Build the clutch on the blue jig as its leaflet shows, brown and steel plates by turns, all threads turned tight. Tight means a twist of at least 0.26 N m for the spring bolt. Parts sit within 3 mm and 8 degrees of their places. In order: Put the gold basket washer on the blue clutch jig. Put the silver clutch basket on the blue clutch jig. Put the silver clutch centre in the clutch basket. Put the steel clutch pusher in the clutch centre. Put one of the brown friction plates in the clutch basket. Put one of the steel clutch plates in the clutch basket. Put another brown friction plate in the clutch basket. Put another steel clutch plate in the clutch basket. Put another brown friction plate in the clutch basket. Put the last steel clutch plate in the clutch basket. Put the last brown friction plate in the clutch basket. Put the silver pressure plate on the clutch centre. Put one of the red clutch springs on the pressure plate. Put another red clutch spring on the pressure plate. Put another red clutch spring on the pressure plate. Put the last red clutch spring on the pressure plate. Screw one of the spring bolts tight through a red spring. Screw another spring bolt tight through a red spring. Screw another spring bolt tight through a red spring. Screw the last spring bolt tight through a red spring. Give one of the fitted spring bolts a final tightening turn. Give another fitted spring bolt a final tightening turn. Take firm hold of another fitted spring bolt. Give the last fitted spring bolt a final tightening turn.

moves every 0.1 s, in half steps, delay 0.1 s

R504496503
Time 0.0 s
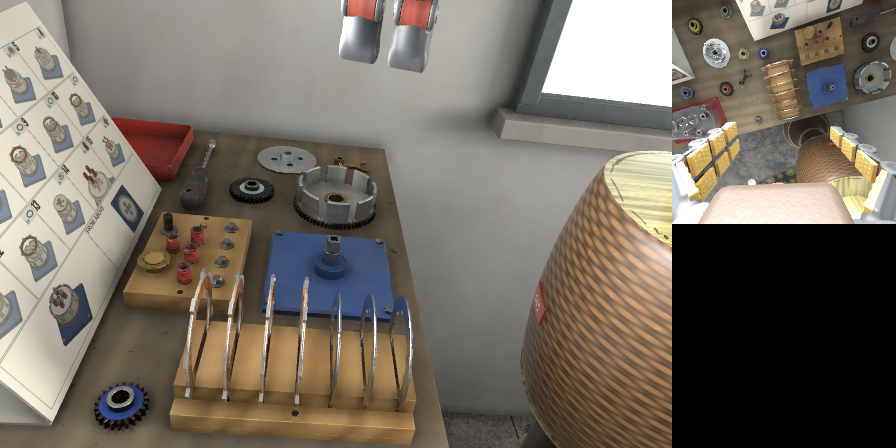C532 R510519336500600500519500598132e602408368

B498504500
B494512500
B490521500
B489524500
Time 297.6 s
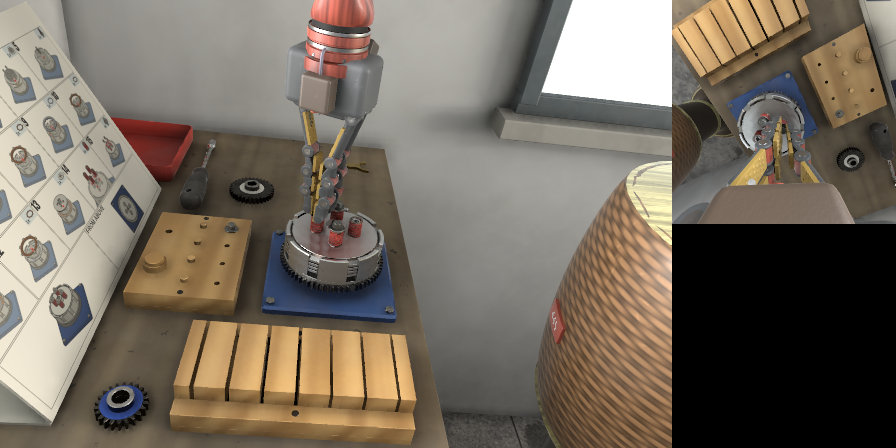C532 R502580385500600501419499558006e567428375

R504498503500622500500
R506498503500622500500
R506498501500624500500
R506498501500624500500
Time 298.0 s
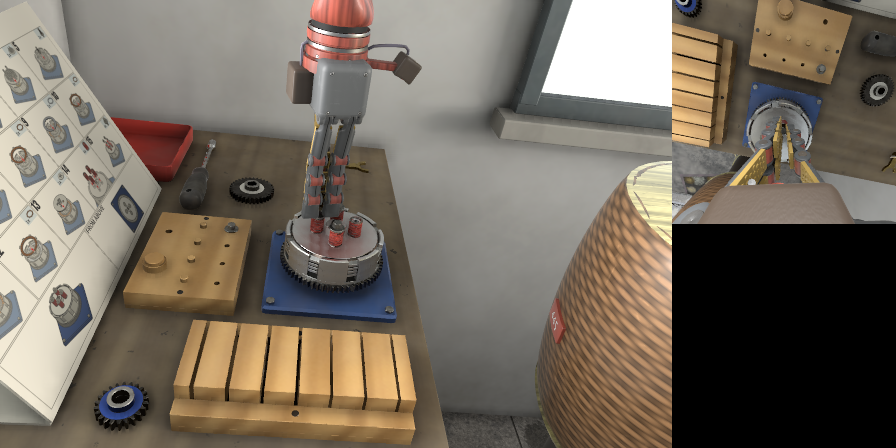C532 R502580386500600501481499598006e567428375

R506498501500624500500
R506498501500624500500
R504498501500624500500
R504498501500624500500
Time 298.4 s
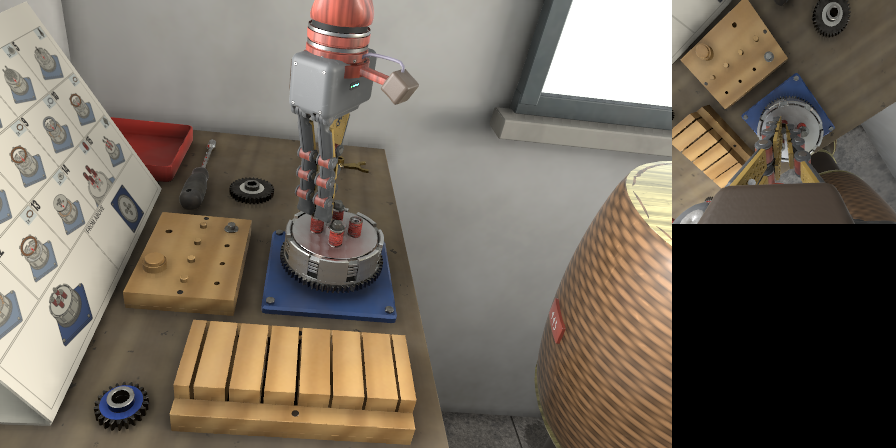C532 R502580386501600500563499577006e567428375

R504498499500624500500
R504498499500622500500
R504498499500622500500
R504498499500624500500
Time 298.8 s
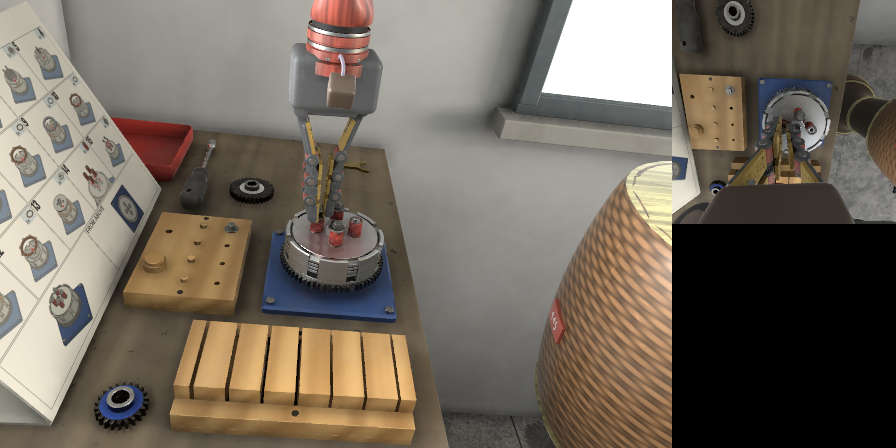C532 R503580385501600500600499491006e567428375

R502498500500624500500
R502498500500624500500
R502498500500616500500
R502498500500576500500
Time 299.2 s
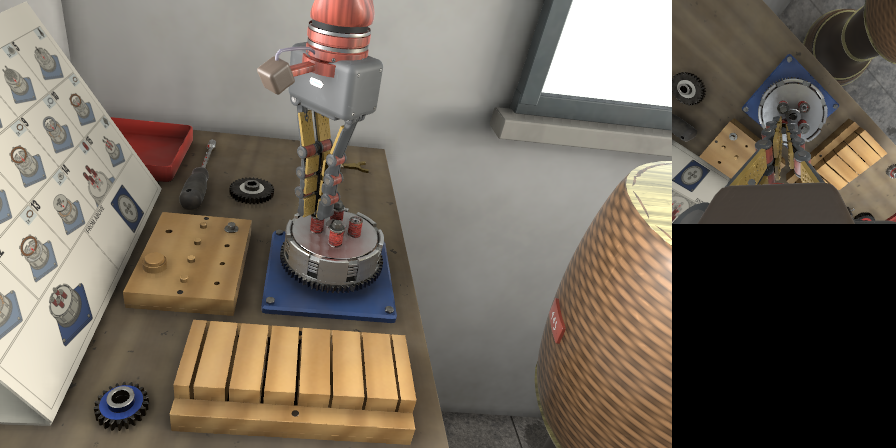C532 R502580385500600499557499418006e567428375

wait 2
R504496501500500500500
hold
R504496501500500500510
R504498501500500500508
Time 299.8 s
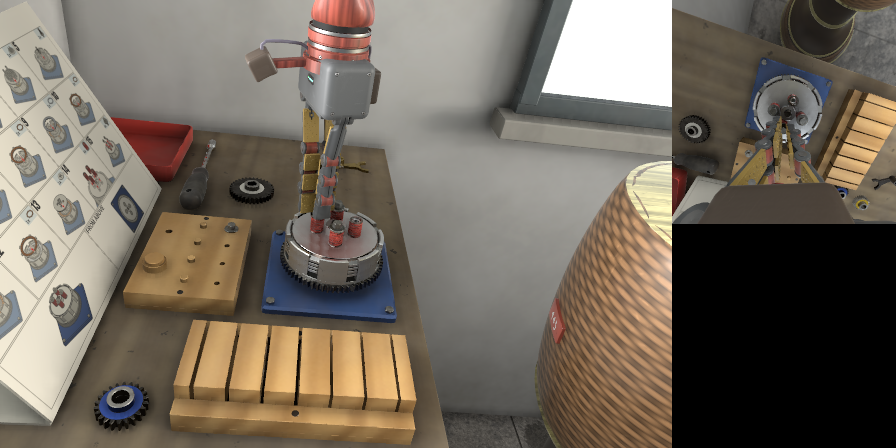C532 R502580385500600499536499407006e568428375

hold
hold
hold
hold
R502496502500492500500
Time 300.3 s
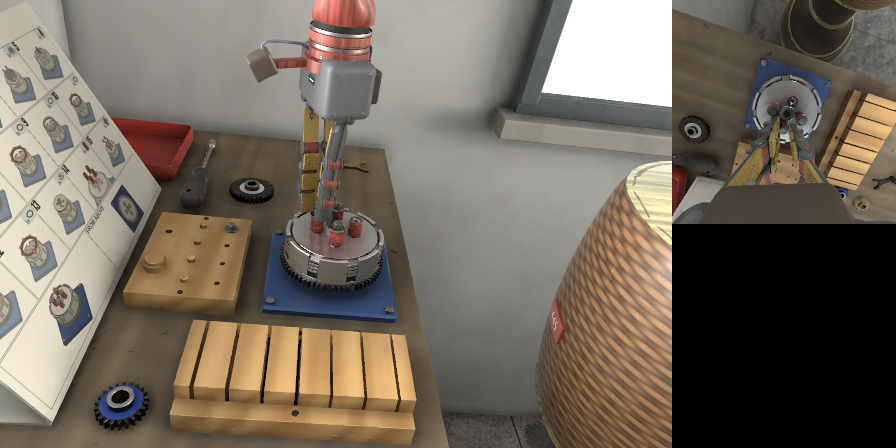C532 R503580385500600499536499407014e568428375

R502492502500452500500
R502488502500406500500
R502486502500382500500
R504486503500378500500
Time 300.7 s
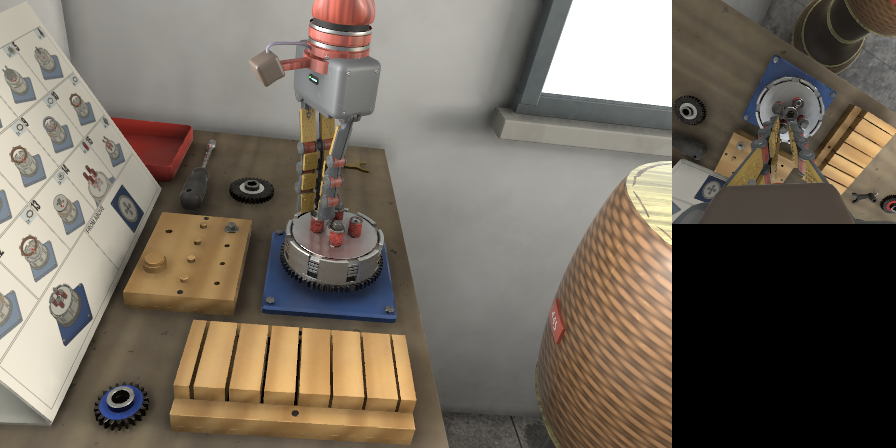C532 R503579385500600500564499423014e568428375

R504490503500376500500
R502494502500376500500
R502498502500376500500
R502498502500376500500
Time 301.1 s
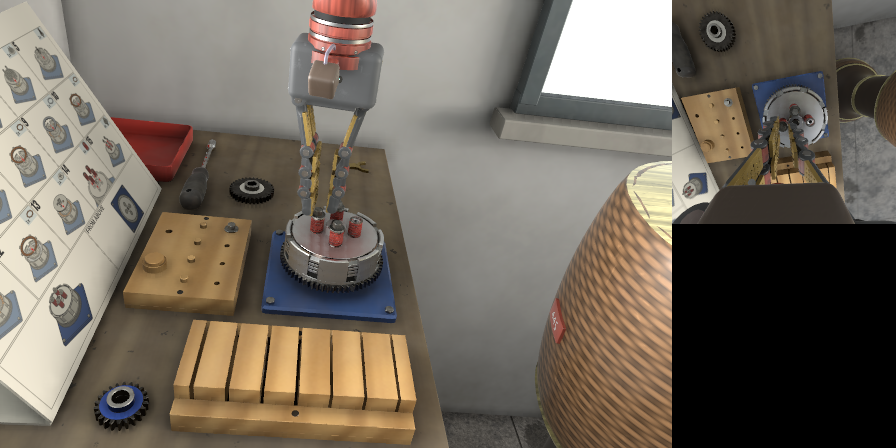C532 R503578385501600500600499500014e569427374

R504498503500376500500
R502496502500378500500
R502496502500378500500
R500496502500376500500
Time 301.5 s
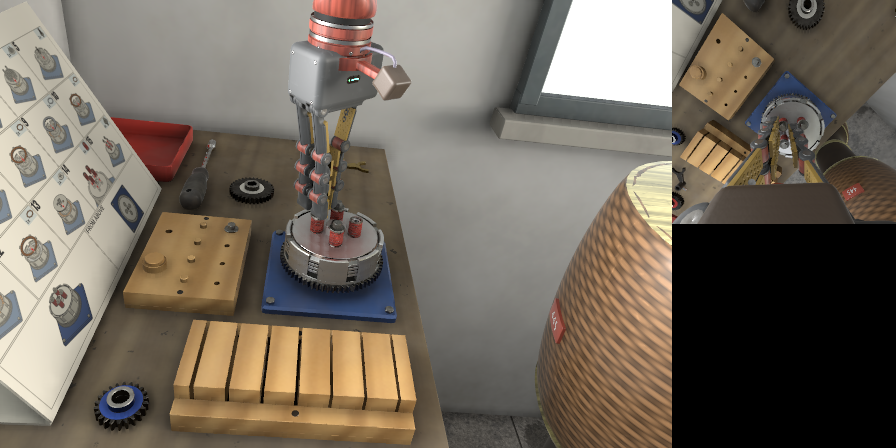C532 R503578385500600501565499576014e569427374

R502498502500376500500
R502498502500376500500
R502498502500376500500
R502496502500376500500
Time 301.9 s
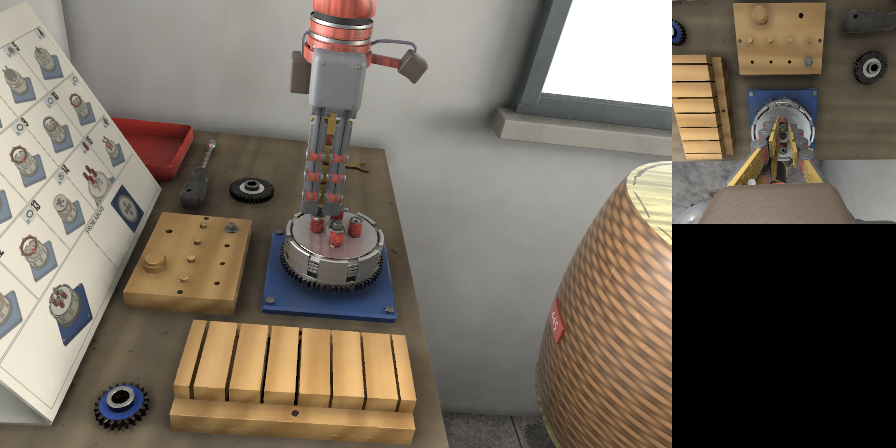C532 R502578386500600501472499596014e569427374

R502496500500378500500
R502496500500378500500
R502498500500376500500
R502500500500376500500
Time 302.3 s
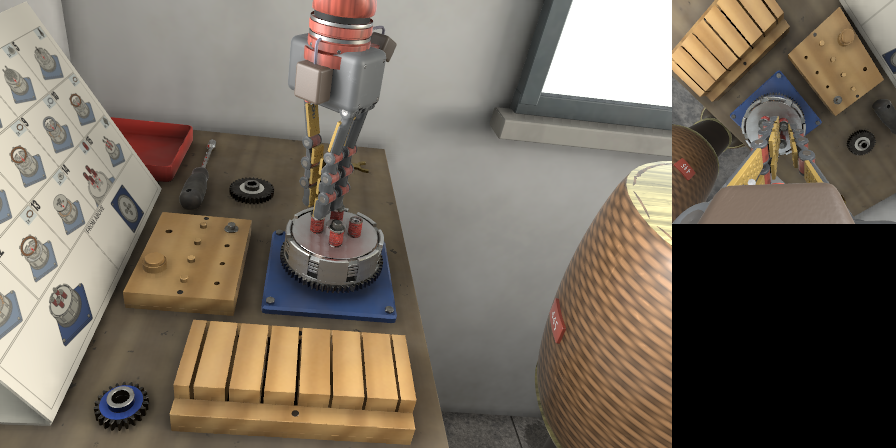C532 R502578385500600500409500541014e569427374

R502504500500376500500
R502504500500376500500
R502504500500376500500
R502504500500386500486
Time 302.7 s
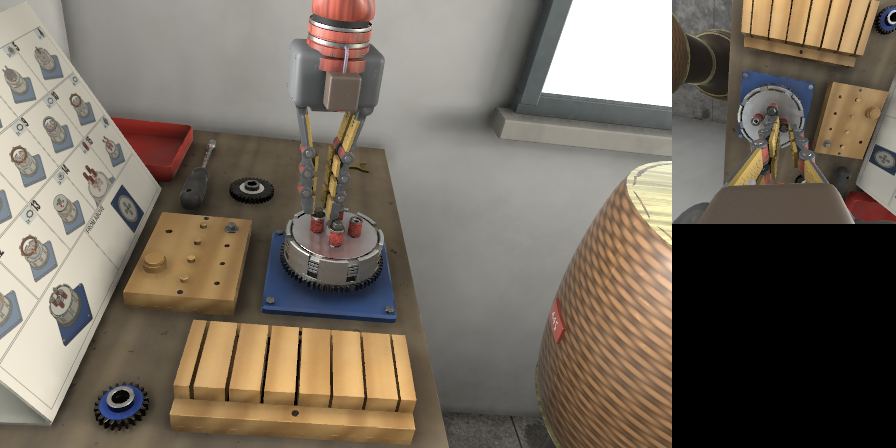C532 R502579385500600500406500466014e568428375

R504502501500426502500
R502500500500470502500
hold
hold
